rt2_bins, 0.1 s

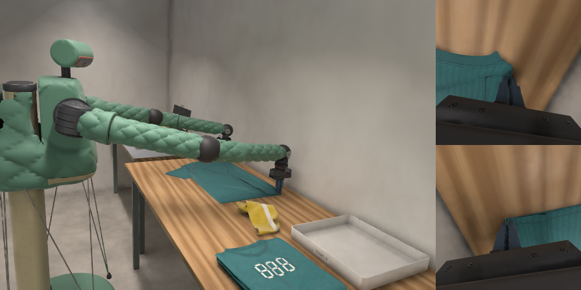R 1065 -315 23, 0 0 -100, -100 0 0, 4. L 1062 320 22, 0 0 -100, 100 0 0, 5. Base. Camera 41 -1653 644, 43 88 -23, 90 -43 5

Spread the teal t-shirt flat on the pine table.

0 128 128 128 128 128 128 250 128 128 128 128 128 128 241 128 128 128
